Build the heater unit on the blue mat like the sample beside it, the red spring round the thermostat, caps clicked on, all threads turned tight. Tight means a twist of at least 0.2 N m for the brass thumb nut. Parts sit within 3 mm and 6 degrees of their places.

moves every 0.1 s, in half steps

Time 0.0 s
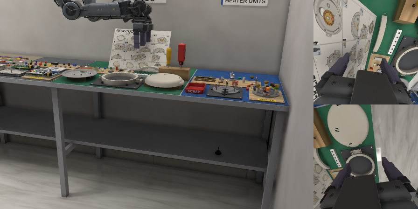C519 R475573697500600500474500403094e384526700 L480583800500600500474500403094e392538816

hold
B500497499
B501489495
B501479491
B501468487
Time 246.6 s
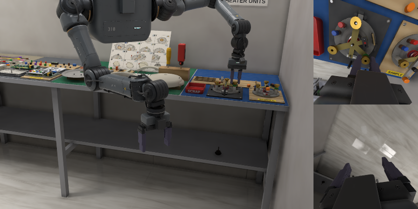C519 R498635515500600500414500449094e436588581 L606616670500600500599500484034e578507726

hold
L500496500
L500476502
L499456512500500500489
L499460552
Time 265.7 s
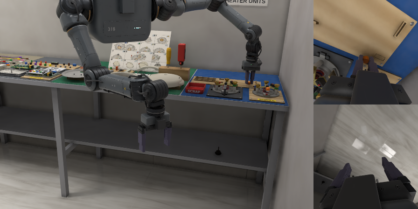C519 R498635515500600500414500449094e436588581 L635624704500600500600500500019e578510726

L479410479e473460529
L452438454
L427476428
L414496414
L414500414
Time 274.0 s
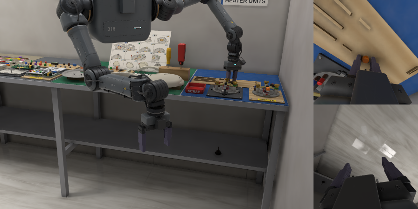C519 R498635515500600500414500449094e436588581 L613629721501600500597499526030e567501737

hold
hold
hold
hold
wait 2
L500476500
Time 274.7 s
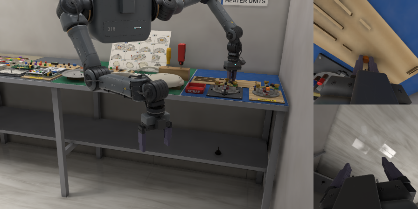C519 R498635515500600500414500449094e436588581 L613629721500600500597499526019e567500737

L500450498
L495428484
L488418461
L475446431e484480507
L465482402e504506500
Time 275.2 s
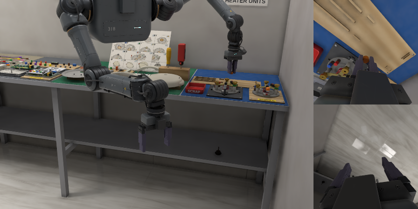C519 R498635515500600500414500449094e436588581 L610612713501600500597499526019e561492740

L459498388e520520491
L459502388500502500500
L461500388
L459500388
L461500394
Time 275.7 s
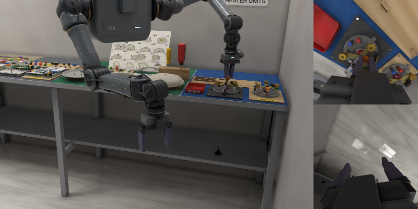C519 R498635515500600500414500449094e436588581 L598612682501600500597499525019e569499734

L463502400498502502500
L468502414
L475500431
L484502451
L491504472
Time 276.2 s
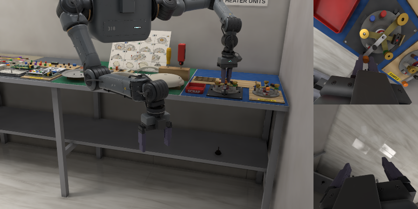C519 R498635515500600500414500449094e436588581 L590612660500600499597500524019e579510725

L495504488
L498502496
hold
hold
L504478508
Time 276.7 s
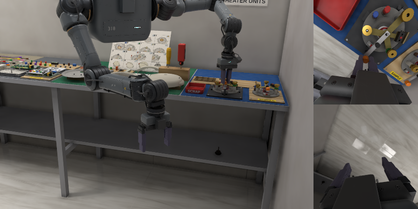C519 R498635515500600500414500449094e436588581 L590613658500600499597500524019e580512724

L509460522
L523476561e464460542
L533502600
L540512616
L544514618
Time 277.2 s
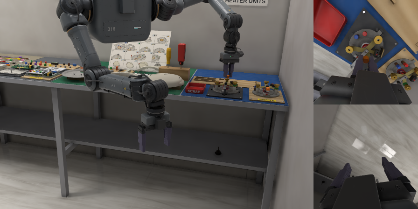C519 R498635515500600500414500449094e436588581 L598610681500600499597500524019e570500734

L542516616500498498500
L542516616e467474522
L542516618e475484517
L540516614500498500500e486490509
L535522598e496500504
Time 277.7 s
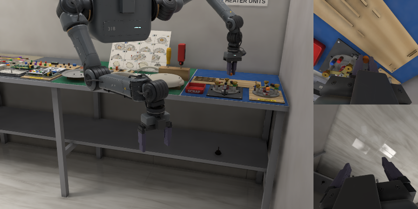C519 R498635515500600500414500449094e436588581 L610614713500600499597500526019e562493740

L528528577e506510498
L516536543e514520495
L505540516
L500530502
L500512498
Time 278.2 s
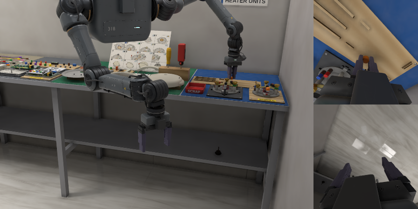C519 R498635515500600500414500449094e436588581 L613623721500600500597500526019e564497739

hold
hold
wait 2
L500504500
L500508500
L500510500
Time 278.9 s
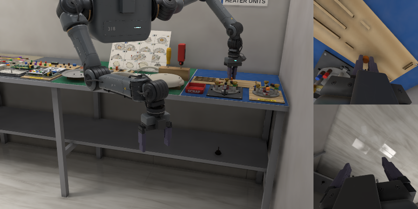C519 R498635515500600500414500449094e436588581 L613624721500600500597500526019e565498738

L500510500
L500510502
L500510502
L500510500
L500510498
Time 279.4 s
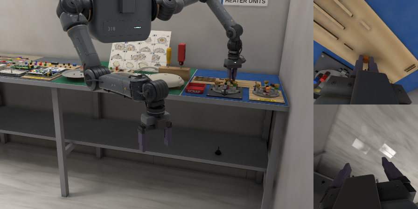C519 R498635515500600500414500449094e436588581 L613627721500600500597500526019e566499738

L500510500
L500510500
L500510500
L500510500
hold
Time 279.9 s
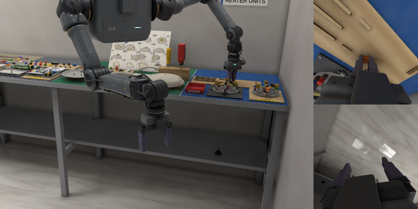C519 R498635515500600500414500449094e436588581 L613629721500600500597500526019e567501737

L500500500
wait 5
L500500500500500500511
hold
hold
hold
hold
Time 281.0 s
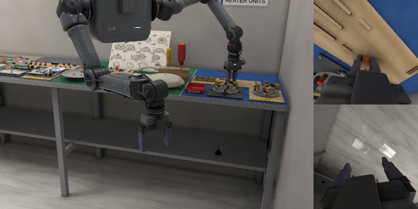C519 R498635515500600500414500449094e436588581 L613629721501600500597500526030e567501737

hold
hold
L498486500
L498468500
L500456502
L500452500
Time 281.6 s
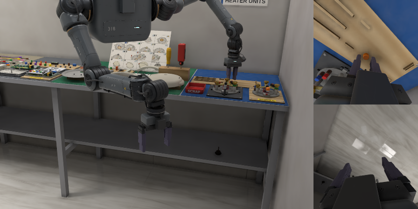C519 R498635515500600500414500449094e436588581 L613623721501600500597499526030e565497738

L500460500502500502500
L500474500
L500486498
hold
hold
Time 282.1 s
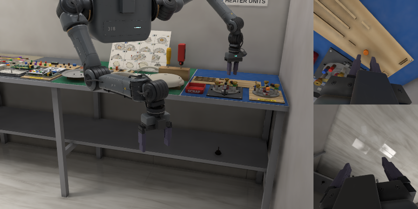C519 R498635515500600500414500449094e436588581 L613616721500600500597500526030e563493739

L500520502
L500540502
L500548500
L500546500
L500536498e512524497
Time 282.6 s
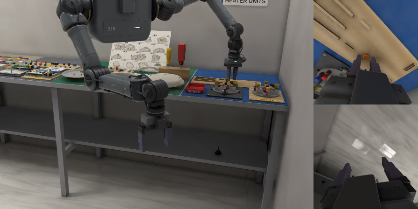C519 R498635515500600500414500449094e436588581 L613626721500600500597500526030e567498737

L500522500
L502510500
hold
hold
L498500500500500500480
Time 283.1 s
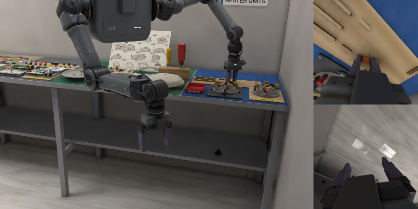C519 R498635515500600500414500449094e436588581 L613629721500600500597500526030e568501736

hold
hold
hold
hold
hold
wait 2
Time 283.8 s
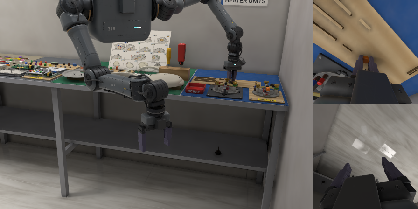C519 R498635515500600500414500449094e436588581 L613629721500600500597500526019e568501736

L500476500
L500450498
L495426484
L488418461
L475446429e482482509
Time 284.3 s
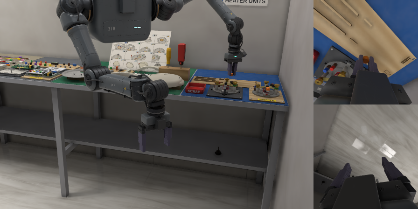C519 R498635515500600500414500449094e436588581 L611614717500600500597500526019e562492739

L463482402
L457498388500502500500
L459502388
L461502388
L459500390
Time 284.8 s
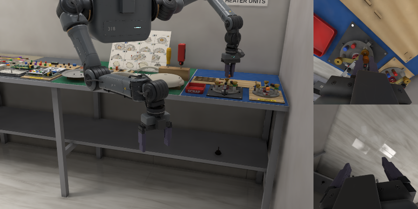C519 R498635515500600500414500449094e436588581 L601612688500600501597500525019e567497736

L461500394500502500500
L463500400
L468500412
L475502431
L482504453
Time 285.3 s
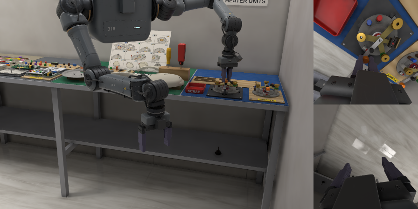C519 R498635515500600500414500449094e436588581 L591612662500600501597500524019e578509726

L489504471
L497504488
L500502498
hold
hold
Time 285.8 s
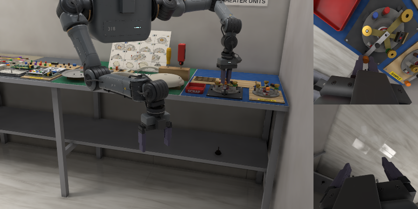C519 R498635515500600500414500449094e436588581 L590613659500600501597500524019e580512724

L502478508
L509462522
L525476559e466462540
L539502594
L547514612
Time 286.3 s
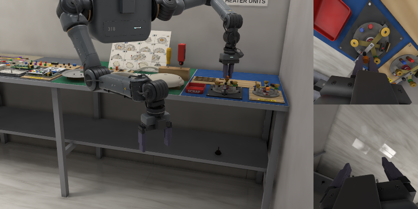C519 R498635515500600500414500449094e436588581 L596609674500600501597500524019e573504731

L548514615
L549514613
L548516615500498500500e471476521
L547516612e477486517
L545518606
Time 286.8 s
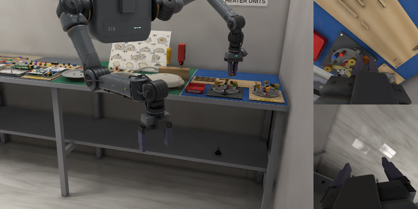C519 R498635515500600500414500449094e436588581 L610613706500600500597500525019e564495738

L538526590
L529534567500498500500
L514538535
L504536510
L500524498
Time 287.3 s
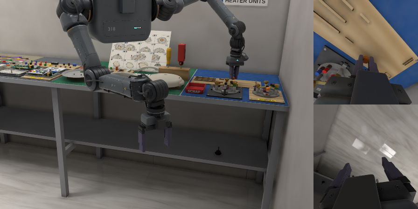C519 R498635515500600500414500449094e436588581 L615623718500600500597500526019e566498737

hold
L500500500
L500500500
hold
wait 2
L500504500
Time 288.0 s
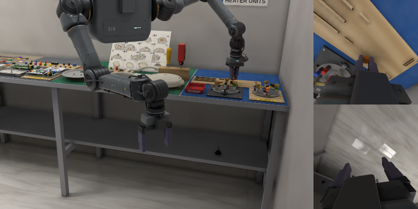C519 R498635515500600500414500449094e436588581 L615623718500600500597500526019e567498737

L500508500
L500510500
L500510500
L500510500
L500510500
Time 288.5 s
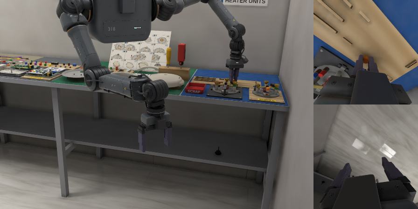C519 R498635515500600500414500449094e436588581 L615626718500600500597500526019e568500736

L500510500
L500510500
L500510500
L500510500
L500510502
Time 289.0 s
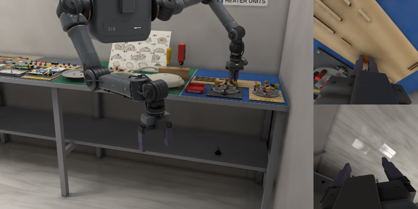C519 R498635515500600500414500449094e436588581 L615628718500600500597500526019e569501735

L500510502
hold
L500500500
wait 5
L500500500500500500511
hold
hold
hold
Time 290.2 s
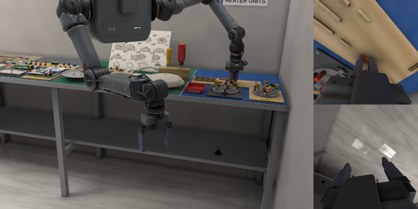C519 R498635515500600500414500449094e436588581 L615629718500600500597500526019e569502735

hold
hold
hold
L498486498
L498466498
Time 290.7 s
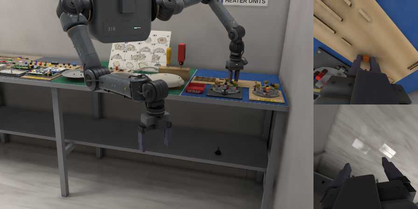C519 R498635515500600500414500449094e436588581 L615627717500600500597500526030e569501735

L500454500
L502452500
L502460500
L500474498
L500488498498502500500
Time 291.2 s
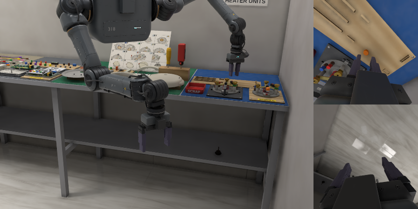C519 R498635515500600500414500449094e436588581 L615617717500600500597500526030e565495737

L500494500
L500498500500500500500
hold
hold
hold
L500520502
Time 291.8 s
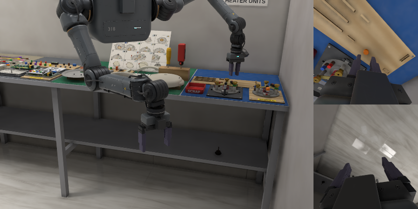C519 R498635515500600500414500449094e436588581 L615616717500600500597500525030e564494737

L500540502
L500548500
L500548500
L498536502
L498522500
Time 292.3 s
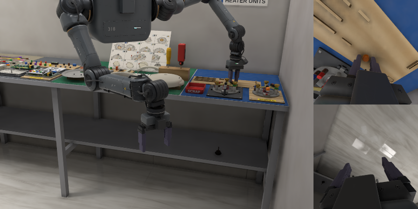C519 R498635515500600500414500449094e436588581 L615628718500600500597500525030e569500735

hold
hold
L502500502500500500480
hold
L500500500
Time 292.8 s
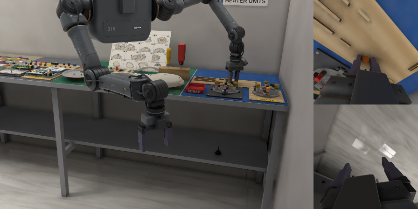C519 R498635515500600500414500449094e436588581 L615629718500600500597500525027e570501734

hold
hold
hold
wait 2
L500476500e488488509
L498448498e475478519
